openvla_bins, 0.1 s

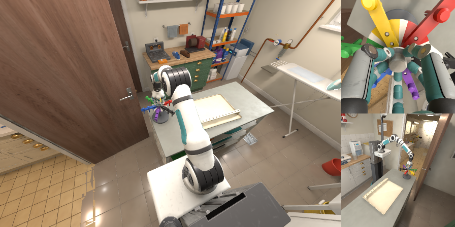R -102 -94 1008, 0 63 78, 14 77 -62, 36, tips 0 -25 147, 25 -8 147, 15 23 148, -16 21 147, -27 -9 147. Base. Camera 933, 0 -63 -78

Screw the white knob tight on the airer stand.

128 128 128 128 131 131 34 128 128 128 128 128 128 128 128 128 128 128 128 128 128 128 128 128 128
